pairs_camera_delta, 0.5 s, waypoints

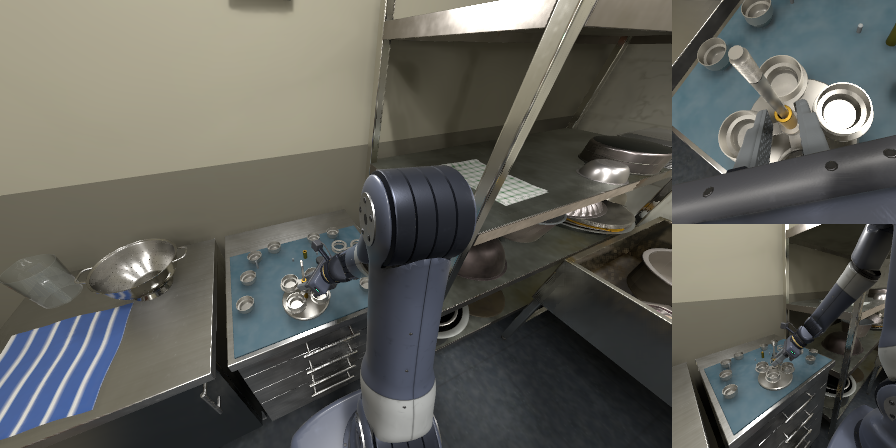R -98 183 700, -65 39 65, 39 -56 73, 27. Base. Camera 671, 0 -79 -61

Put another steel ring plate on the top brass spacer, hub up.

position x=+29 y=-29 z=-13 rotation rx=+0.0 ry=+0.8 rz=+0.6 | base forward=+0 left=+0 turn_left=+0.0
